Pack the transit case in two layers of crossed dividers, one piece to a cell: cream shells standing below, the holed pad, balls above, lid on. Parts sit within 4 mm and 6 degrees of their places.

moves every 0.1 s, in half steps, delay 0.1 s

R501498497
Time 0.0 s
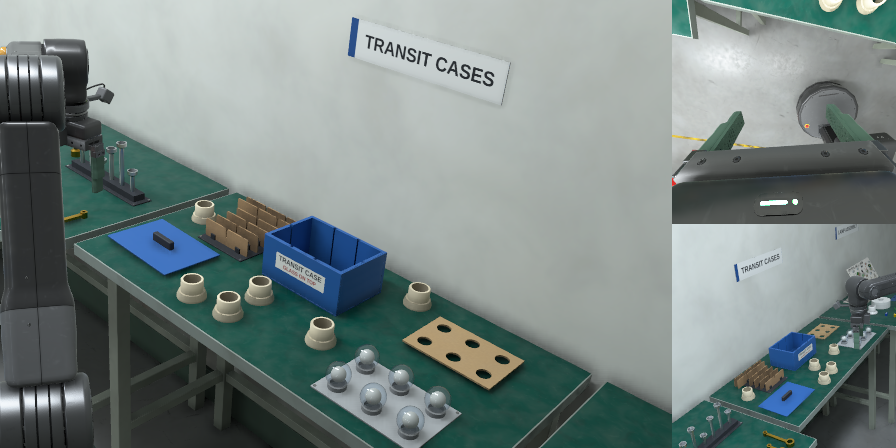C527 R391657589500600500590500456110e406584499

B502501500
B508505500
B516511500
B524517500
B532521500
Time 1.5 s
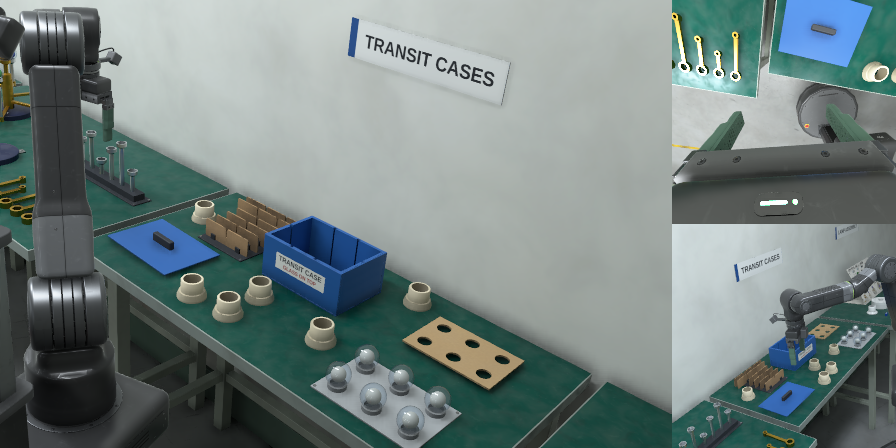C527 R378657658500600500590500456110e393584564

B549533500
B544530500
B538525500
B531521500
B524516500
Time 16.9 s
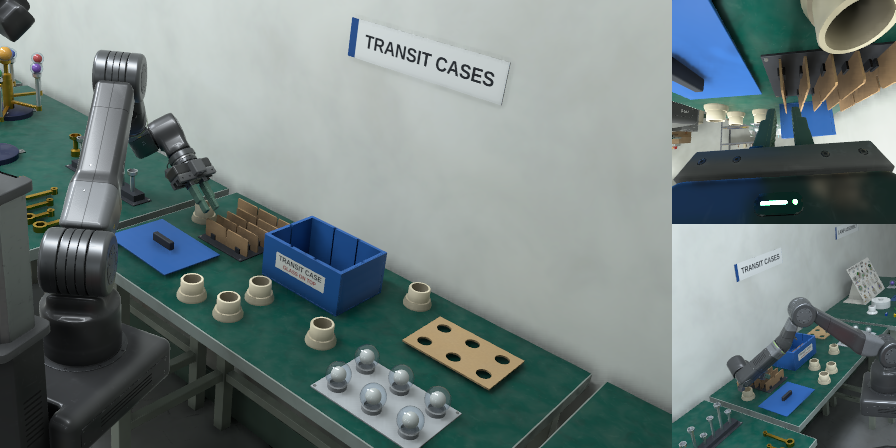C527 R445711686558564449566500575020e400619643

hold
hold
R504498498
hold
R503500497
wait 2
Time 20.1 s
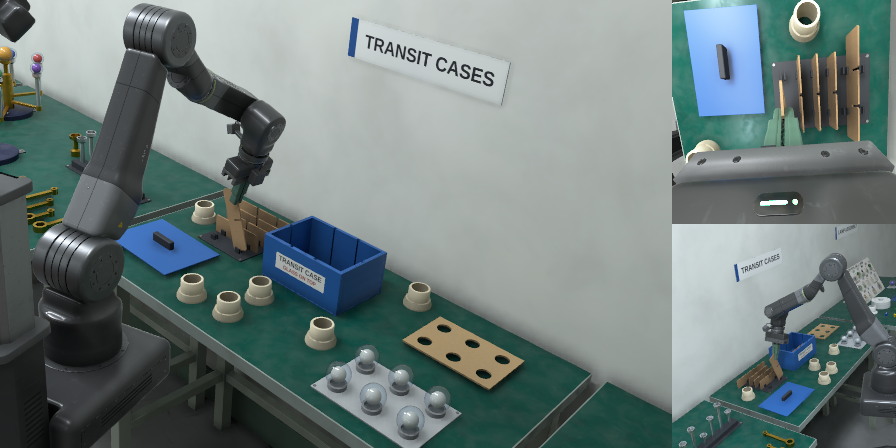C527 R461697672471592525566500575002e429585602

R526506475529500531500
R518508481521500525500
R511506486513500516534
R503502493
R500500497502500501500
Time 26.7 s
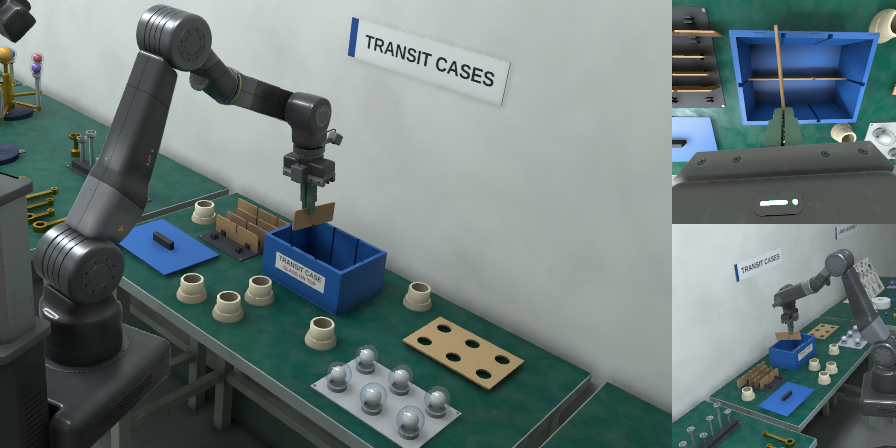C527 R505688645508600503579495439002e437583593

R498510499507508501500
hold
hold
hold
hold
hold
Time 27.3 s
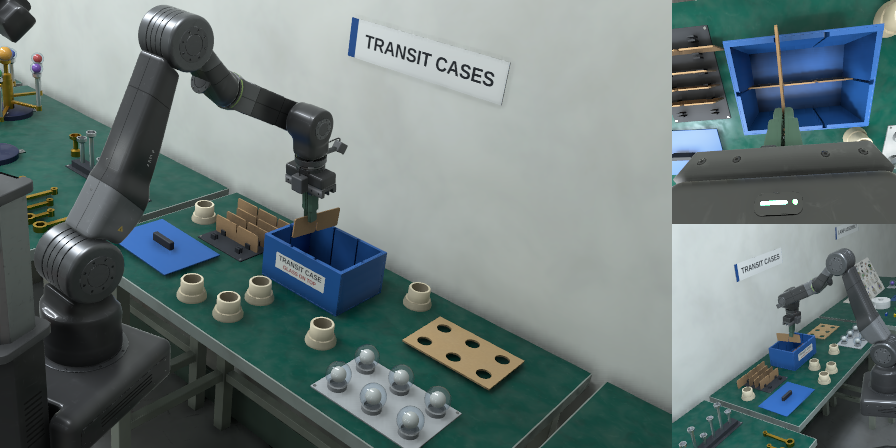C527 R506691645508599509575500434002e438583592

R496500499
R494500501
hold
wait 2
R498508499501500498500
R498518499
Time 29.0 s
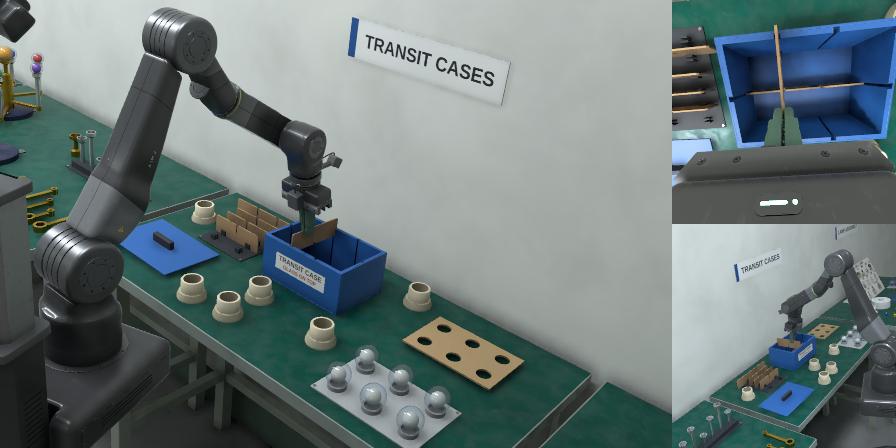C527 R505700645512598515575501434002e439584593

R497548497
R498542499501500498500
R498540499
R498540499
R498540499
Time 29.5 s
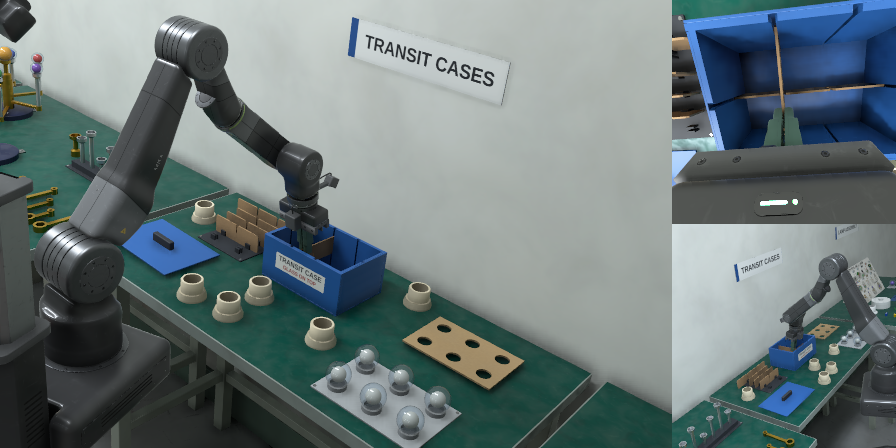C527 R505713645513598516575501434002e443589598

R498538499
R498532499
R498522499
R497510497
hold
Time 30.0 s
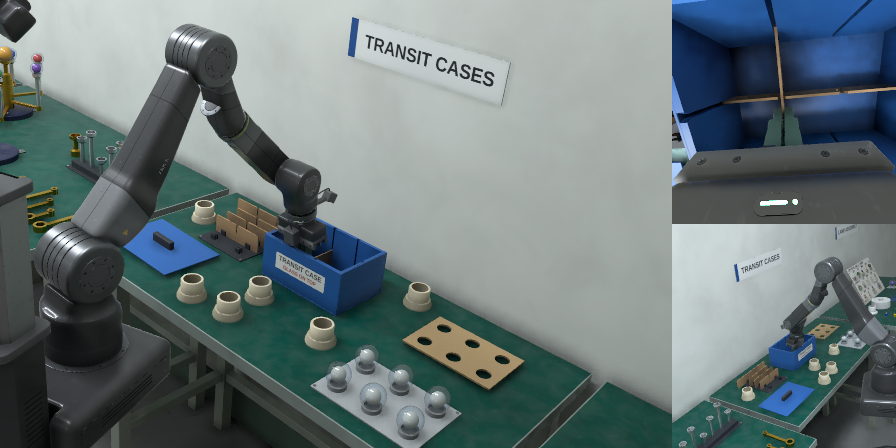C527 R505721645513598516575501434002e447593603

hold
R498498499
hold
hold
hold
R498498499500500500512
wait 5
R498488499
R497464497
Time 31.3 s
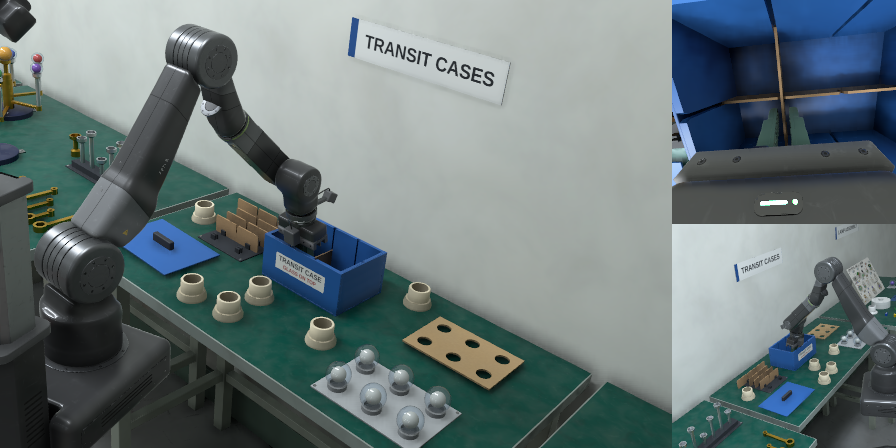C527 R505721645513598516575501434014e447593603

R497436497
R498410499
R491406505493492499500
R471422520478474498500
R450450536467460496506
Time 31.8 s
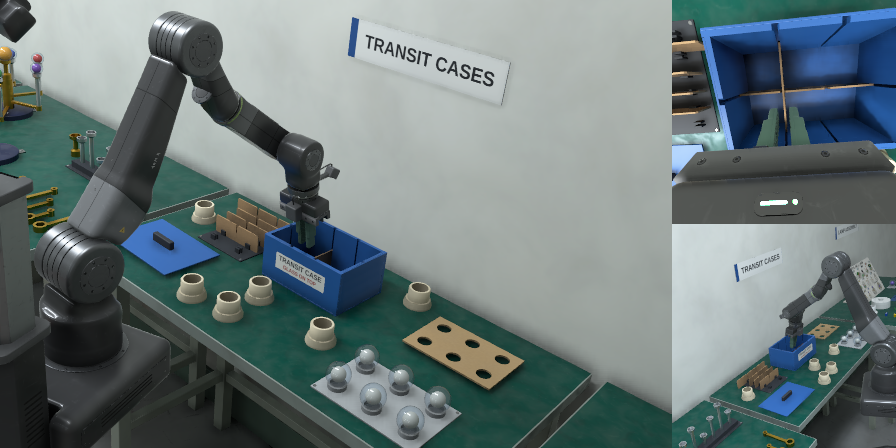C527 R505704645513598514576499436014e440586595

R438478548461456497500
R433498551461456497500
R431508553463454498500
R434510552463454498500
R434514552463456498500
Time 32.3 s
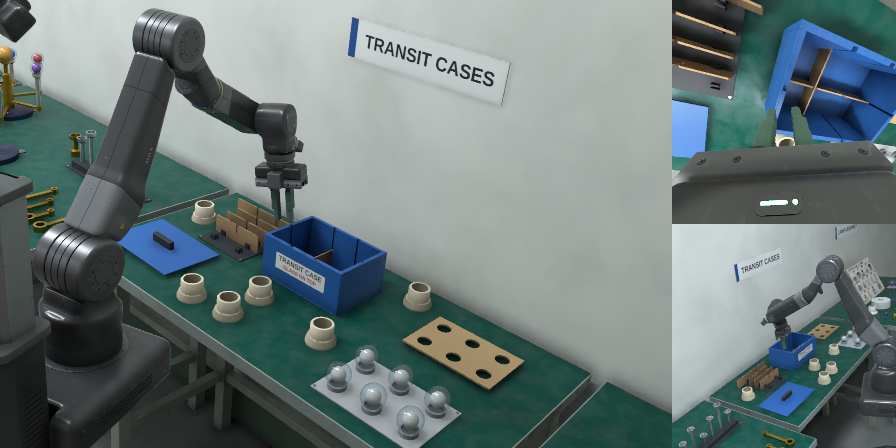C527 R489698657516598487595481474020e431588606

R434516552461456497500
R436518554461454497500
R439520553463454498500
R439520553463456498500
R439520553463456498500
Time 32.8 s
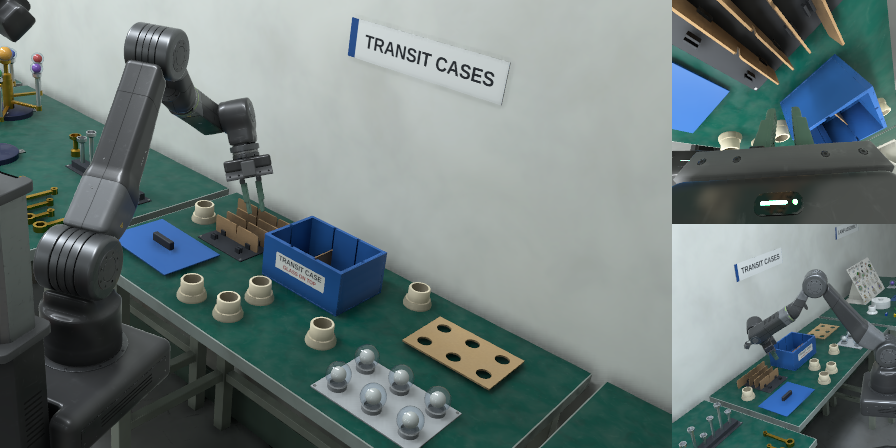C527 R472703672529588462595478522020e422600625

R439522553463456498500
R441522553463456498500
R446522551464458497500
R453520545468462498500
R465514533477472500500
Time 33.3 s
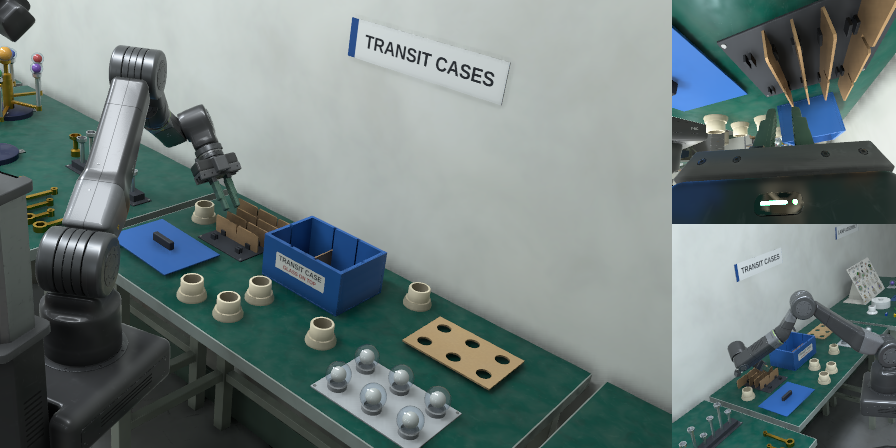C527 R456708687549571450577492564020e409617642

R478508521486482499500
R491502508
R497500500
R501498498
hold
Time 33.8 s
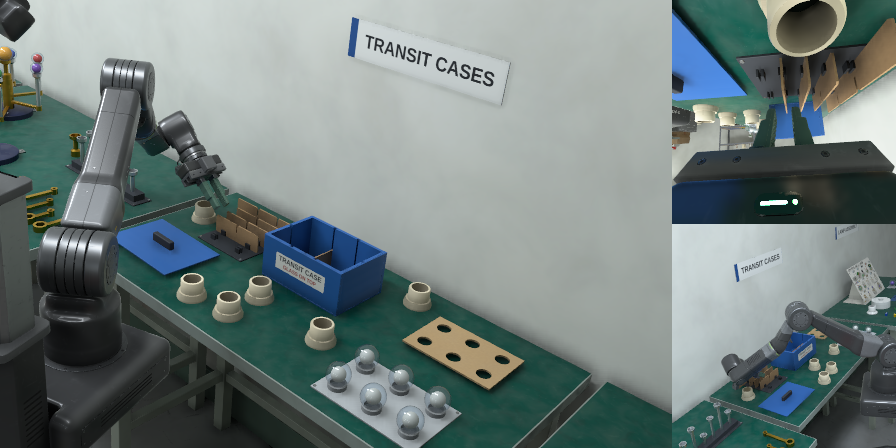C527 R450711692557564449566500575020e404623646

hold
hold
R504498498
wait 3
R509506489499498502500
R517514483
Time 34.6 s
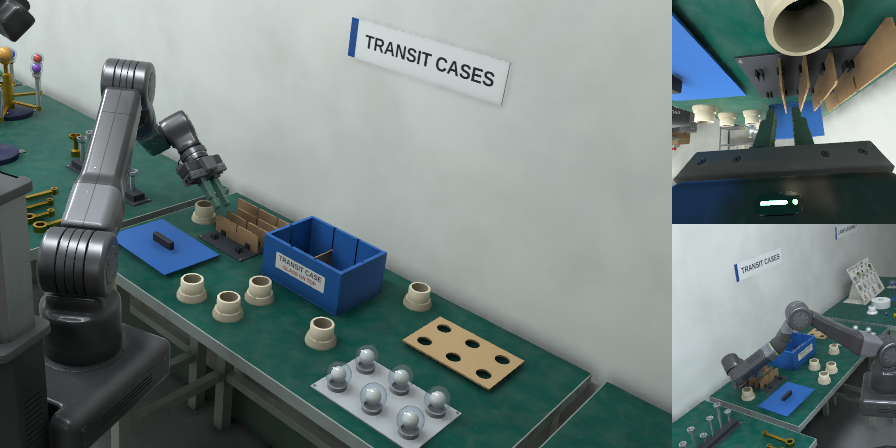C527 R451711693557564449566500575020e404623646

R514528486500500500500
R506540492
R501540498
R501530498500500500480
R500516497
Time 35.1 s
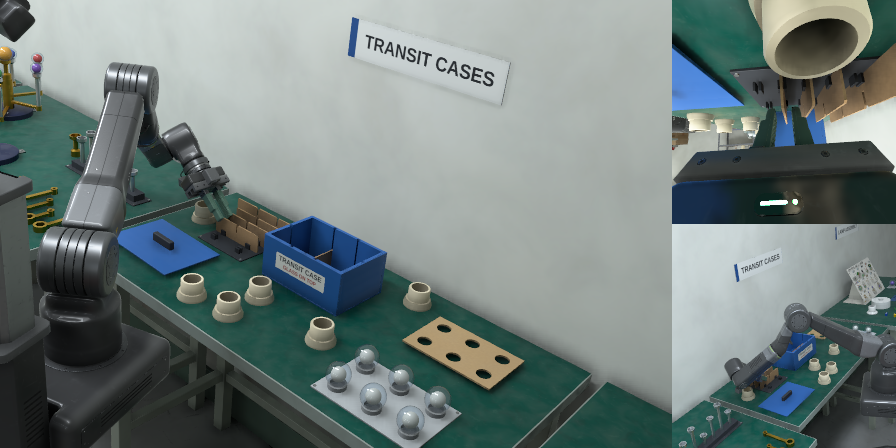C527 R453719690558564449566500575020e405626648

hold
hold
hold
hold
R501496498503500503500
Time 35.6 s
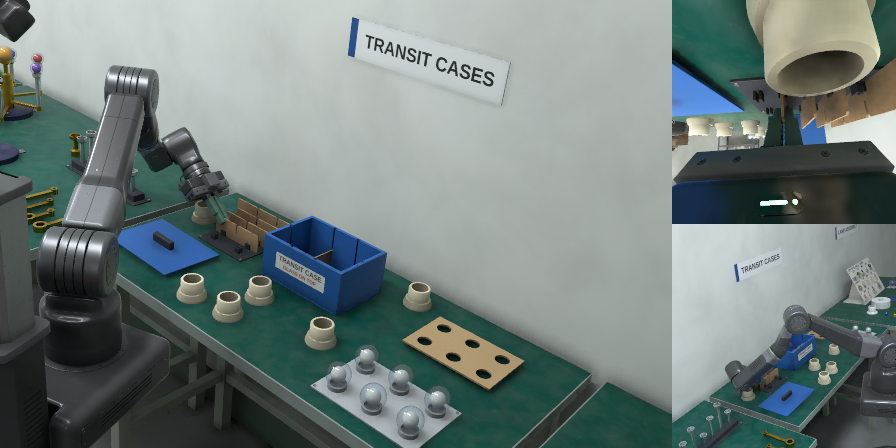C527 R453721690558564449566500575002e405628649

R501482498510500510500
R501466498519500521500
R504452495529500531500
R506446492534500538500
R512446489536500542500
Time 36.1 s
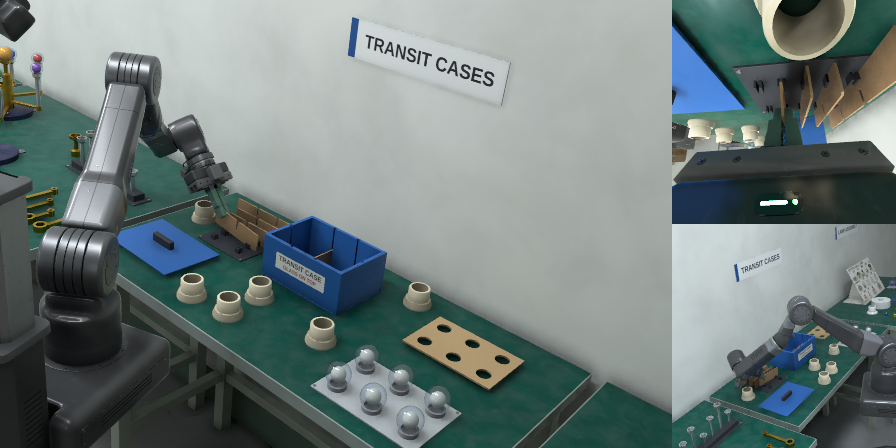C527 R453715690548577458566500575002e408616642

R514450486536500542500
R518456481536500542500
R522460479537500543500
R525466476537500543500
R527470473536500542500
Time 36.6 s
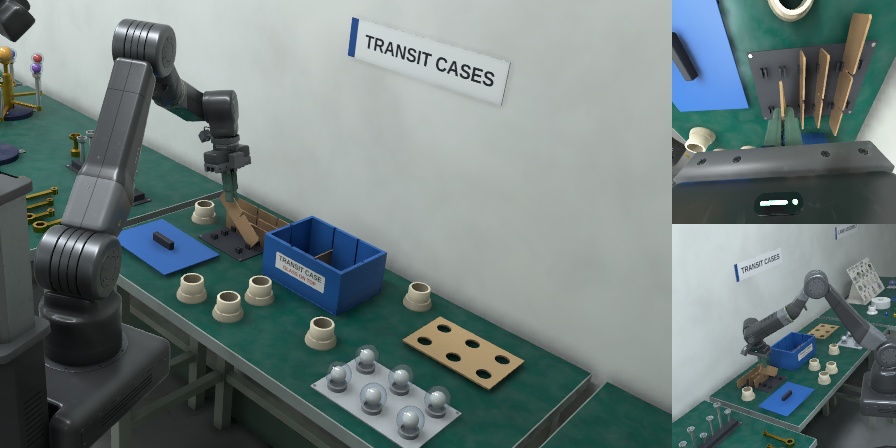C527 R458703687513598488566500575002e418596622

R530476473536500542500
R531482471536500542500
R532490470537500543500
R534496468537500540500
R531502471532500536500
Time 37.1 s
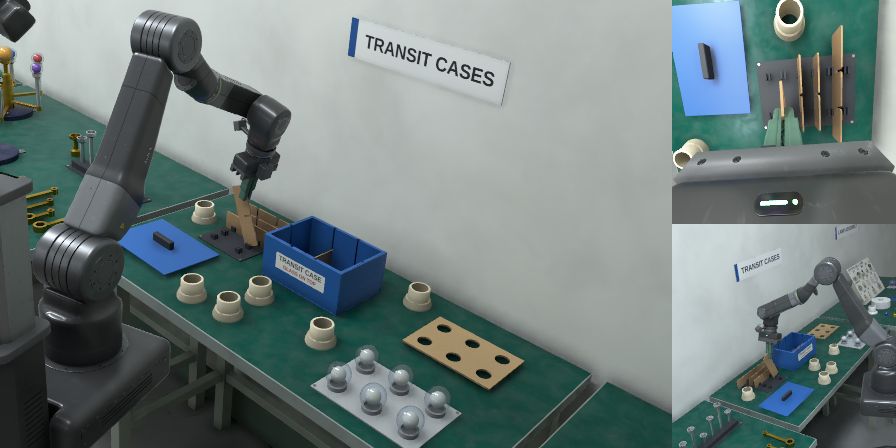C527 R466698679474594522566500575002e432589607

R526506475529500531500
R520508482521500525500
R511506486513500516534
R503502493506500508500
hold
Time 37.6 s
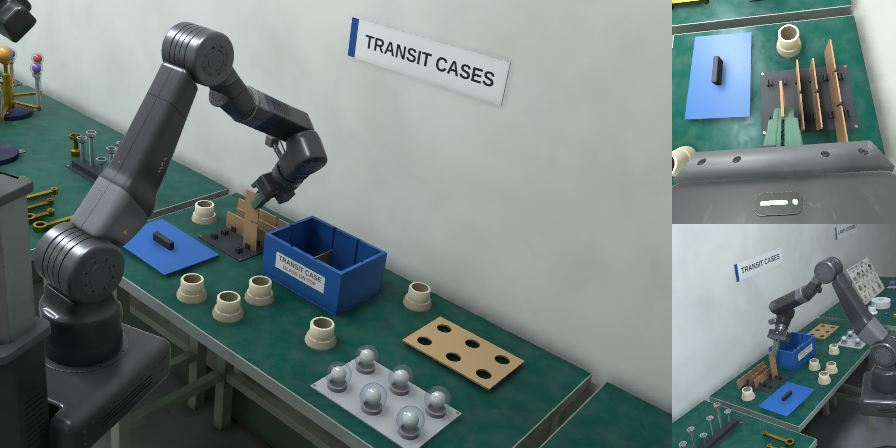C527 R473699674452577542566500575002e446592603

hold
R497500500
hold
R498500499498500496500
R498500499490500487500
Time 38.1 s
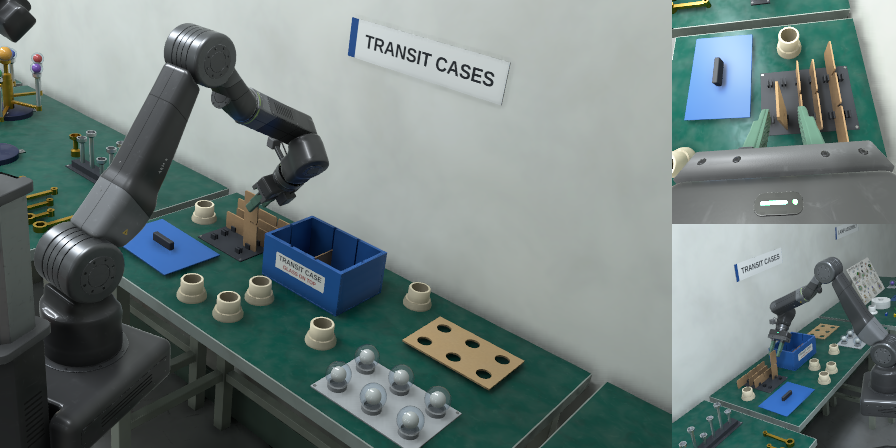C527 R473699674451576543566500575036e447593603

R494500501479500475500
R493502502468500464500
R493504502461500456500
R493506502458500453500
R495504503457500452500
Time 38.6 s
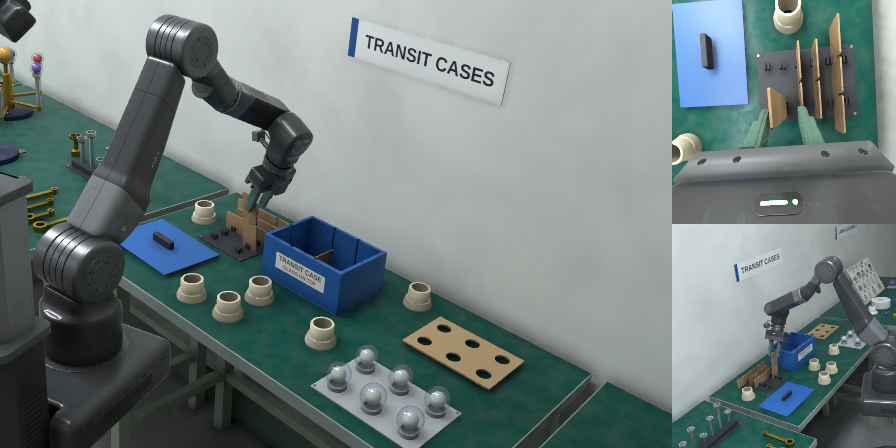C527 R472700674472593524566500575036e437590605

R495504503458500450500
R495504503458500450500
R495504503458500450500
R495504503458500450500
R496506502458500450500
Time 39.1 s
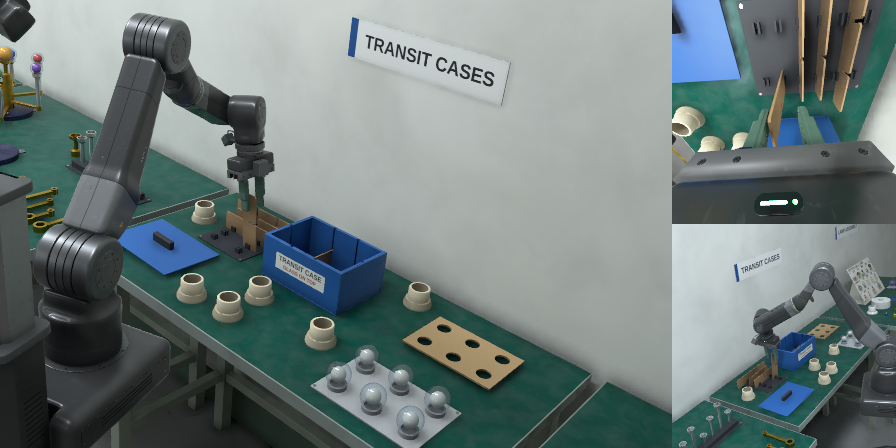C527 R471702675516598485566500575036e424593617

R496504502458500450500
R496504502458500450500
R496504502457500452500
R496506502457500452500
R496506502457500452500
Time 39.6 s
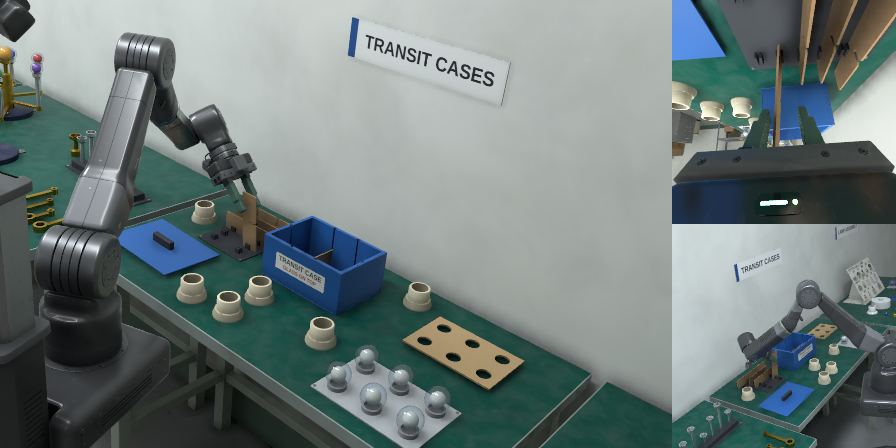C527 R469703676555568452566500575036e415608635

R496504499461500456500
R498504499466500462500
R498502499476500473500
R500502497484500485500
R500498497494500492500
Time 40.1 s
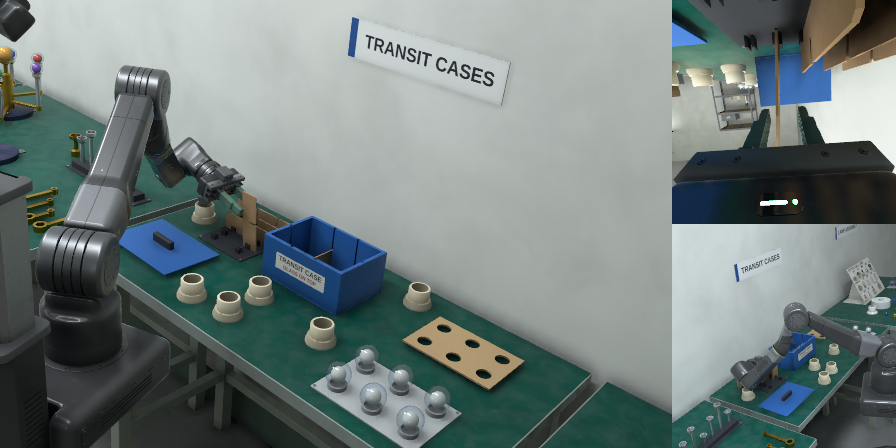C527 R468704677573526436566500575036e411628649

R501500496497500497500
hold
hold
R501498498500500500464
hold
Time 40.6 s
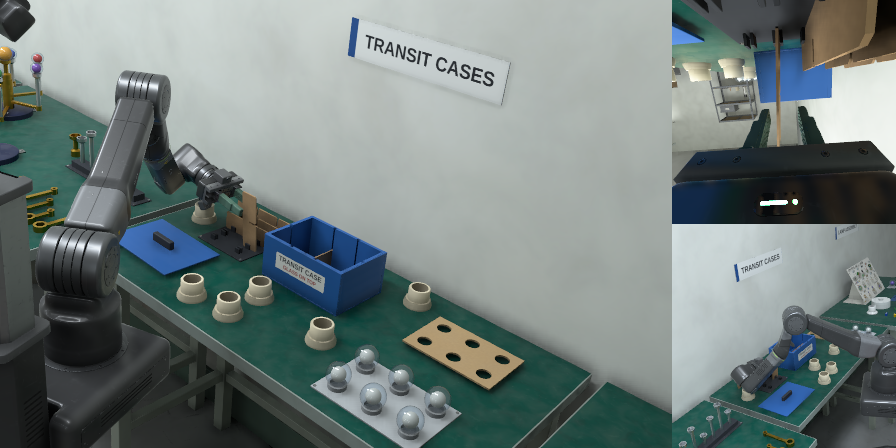C527 R468704677574521436566500575036e411630650

hold
hold
hold
hold
R500496497502500501500
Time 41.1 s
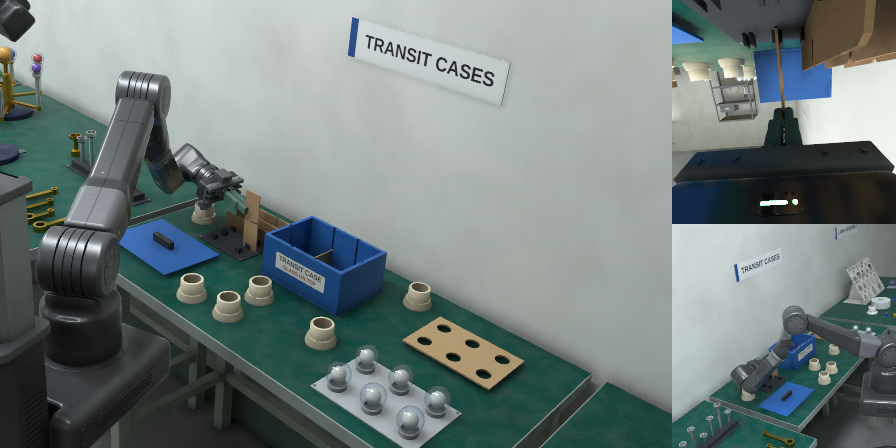C527 R468704677574521436566500575002e411630650

R500480497503500503500
R501460498505500504500
R501448498511500512500
R500444497518502520500
R499434494529512518500
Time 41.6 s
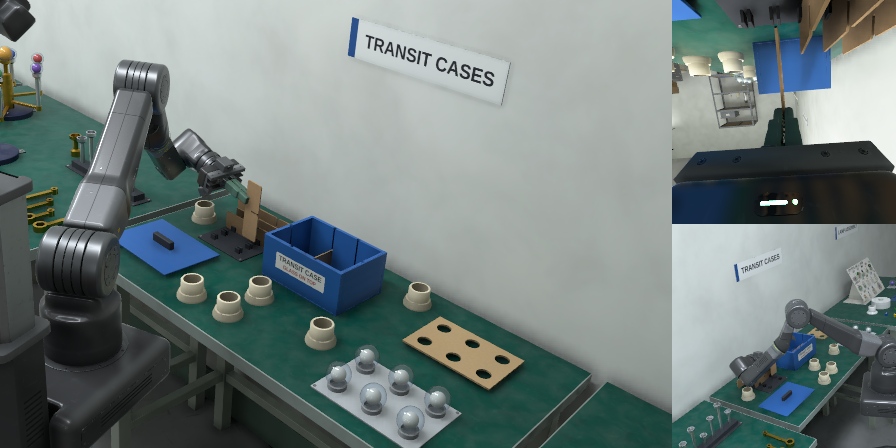C527 R468696677572529437566500575002e411624646

R504428488537524512500
R519430477542534506500
R532438464542538503500
R546452453542540503500
R554468446543540504500
